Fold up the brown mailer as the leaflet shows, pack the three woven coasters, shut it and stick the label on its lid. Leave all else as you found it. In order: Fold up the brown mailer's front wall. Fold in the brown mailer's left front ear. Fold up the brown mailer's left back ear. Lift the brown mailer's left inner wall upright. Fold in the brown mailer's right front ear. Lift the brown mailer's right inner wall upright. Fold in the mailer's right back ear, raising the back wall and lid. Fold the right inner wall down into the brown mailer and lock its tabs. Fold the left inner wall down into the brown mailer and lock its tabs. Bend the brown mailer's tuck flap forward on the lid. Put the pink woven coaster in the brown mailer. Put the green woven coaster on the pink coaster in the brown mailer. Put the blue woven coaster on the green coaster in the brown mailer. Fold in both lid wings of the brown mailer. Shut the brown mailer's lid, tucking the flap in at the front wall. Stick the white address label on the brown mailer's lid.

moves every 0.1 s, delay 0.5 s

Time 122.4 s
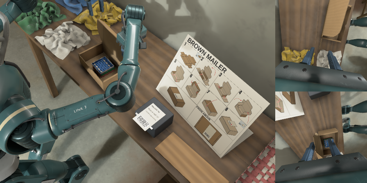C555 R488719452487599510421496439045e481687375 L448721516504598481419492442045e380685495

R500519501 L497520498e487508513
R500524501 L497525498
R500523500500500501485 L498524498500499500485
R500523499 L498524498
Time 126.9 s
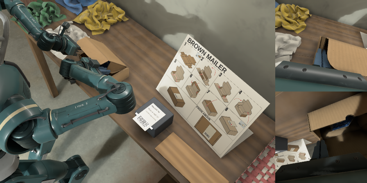C555 R462750451564561547444495583002e481694379 L433750490563561549564496423002e347696513

L470489482491501512500e486481501
L465491501488501517500
L468496524487502519520
L478490529492511520500
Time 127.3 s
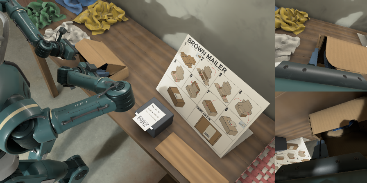C555 R462751451568555550443496582002e481696382 L433752489566555550562496422020e347700513

L489479520499521519500
L499472510505527517500
L505471504508530515500
L507471501509531515500
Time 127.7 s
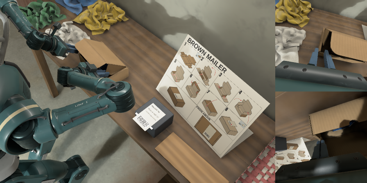C555 R462751451568554549443496582002e481697382 L421749487555573541562497422021e340694514

L508472499508531515536e512480495
L512478496505531515500e520482495
L516485492500531516500
L519493488496530518500
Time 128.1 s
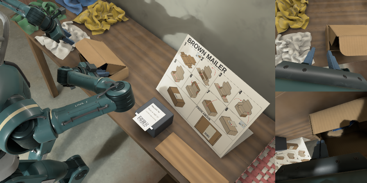C555 R462751451568554549443497582002e481696382 L417740494544586526535510407040e326687513

L521498485494529519500
L522499485493529519500
L522500485492528519500
L524502484492527519500
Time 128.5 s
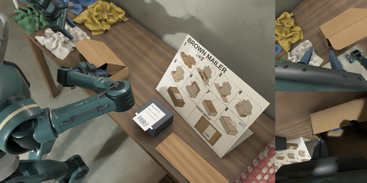C555 R462751451568554549443497582002e481696382 L422730493535593515487521403058e331679512

L526507481491525520500
L527515478489519519500
L527521477488512518500
L519516484492506512500
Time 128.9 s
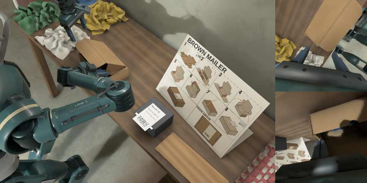C555 R462751451568554549443497582002e481696382 L431728487510599496444502417076e350678509

L508507493
hold
L500500502
hold
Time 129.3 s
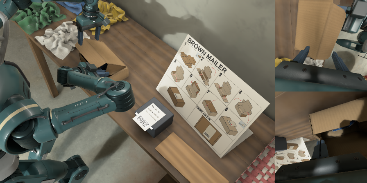C555 R462751451568555549443497582002e481696382 L441732479478596482425471441076e376683497

L501500501500500500497
L499504503e498499501
L497509505501499499496e495498505
L497512504503499497500e491500509
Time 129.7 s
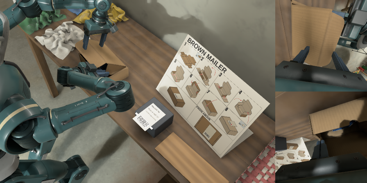C555 R462751451568554549443497582002e481696382 L445735476470593478425463445076e386688489

R500500500500500500518 L497511501504499495500
L498507499502500496500
R500500501 L499503499501500498500
hold
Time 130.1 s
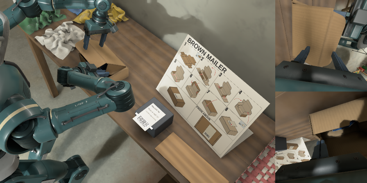C555 R462751451568554549443497582002e481696382 L445736477470593478425463445070e386688489

R499500500 L500501500
R488495492497500505500
R475489483492499512500
R488490472488499517500
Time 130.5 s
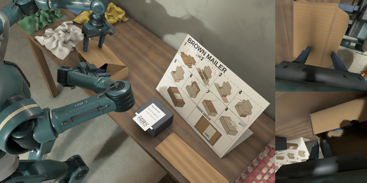C555 R462751451568555549443497582019e481696382 L443740477476595481424469443069e382687493

R515497463486499520520e514488439
R536500474488498521500e512493430
R543497496492497520500
R545494515495497518500
